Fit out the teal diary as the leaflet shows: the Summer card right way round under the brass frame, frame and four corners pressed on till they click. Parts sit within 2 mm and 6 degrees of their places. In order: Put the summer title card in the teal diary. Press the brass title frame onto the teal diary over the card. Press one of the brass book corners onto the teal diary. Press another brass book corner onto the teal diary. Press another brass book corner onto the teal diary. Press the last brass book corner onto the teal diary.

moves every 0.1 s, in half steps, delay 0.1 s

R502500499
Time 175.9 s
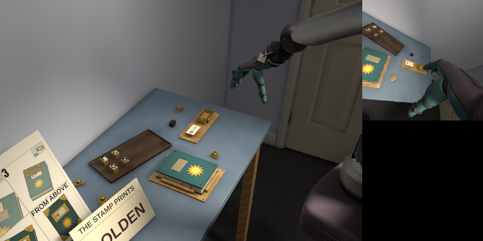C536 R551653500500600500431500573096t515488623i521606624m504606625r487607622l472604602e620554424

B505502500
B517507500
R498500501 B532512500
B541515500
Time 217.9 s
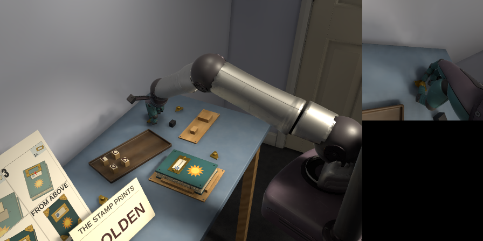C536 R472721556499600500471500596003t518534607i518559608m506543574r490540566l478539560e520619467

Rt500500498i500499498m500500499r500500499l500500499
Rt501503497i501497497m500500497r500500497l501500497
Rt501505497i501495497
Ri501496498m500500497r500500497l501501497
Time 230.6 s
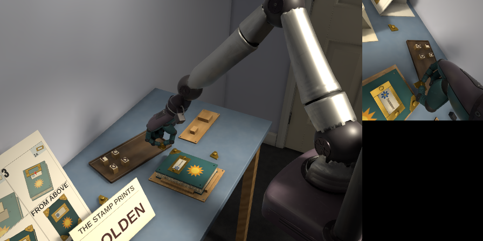C536 R484702493512599502401512503003t518534606i518557608m507545563r490543556l478542551e564582483

R490532425501476497500
R496538454499484498500
R500532477
hold
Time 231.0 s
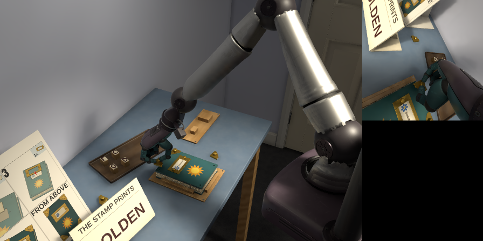C536 R482707478514599504402514487003t518534606i518557608m507545563r490543556l478542551e558584481

hold
hold
hold
R500504500503502498500
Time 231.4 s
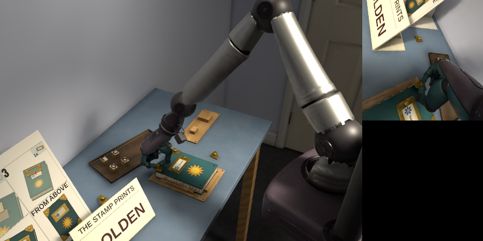C536 R482709477513599504402514485003t518534606i518557608m507545563r490543556l478542551e557585482

R498508501506502494500
R497510502
R498510501
R504506500
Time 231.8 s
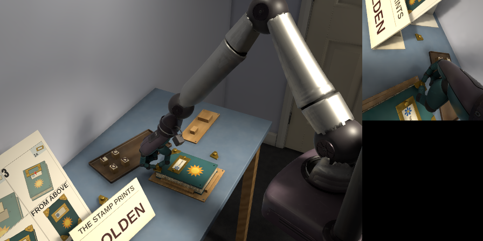C536 R481710478516599506402516486003t518534606i518557608m507545563r490543556l478542551e554585480

R508504502
R511500503501500502500
R511500503500500504500
R510502501498500508500t500504498m500500499
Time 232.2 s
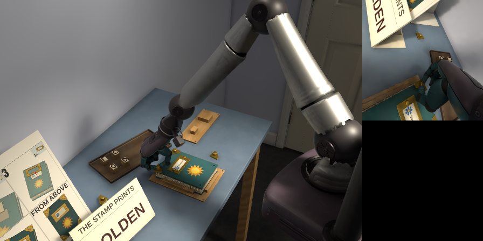C536 R482711478516599506402517487003t518534606i518558608m507545563r490543556l478542551e554585479

R510502501497500514500t500502499i501495497
R508502502494500517500m500500501r500499501l500499501
R508502502493500520500t500503499
R507504500493500520500
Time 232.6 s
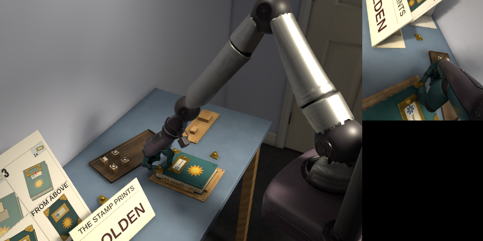C536 R483712478509600504401509486003t518533607i518557608m507545563r490543556l478542551e557586483

R505502501494500517500t500504498i501494497l501500500
R504502500t500505498m500500499
Ri501493496r499501499
R503502501499500503500t500506497
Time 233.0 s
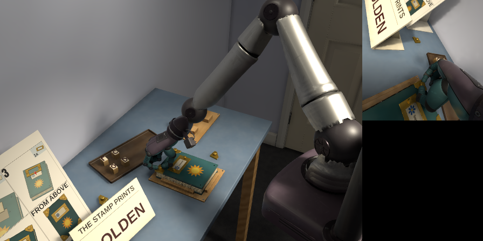C536 R483712478500600502401501486003t518533606i518558608m507545564r490542557l478541552e564590490

hold
Rl500501499
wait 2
R503506501
R503512501
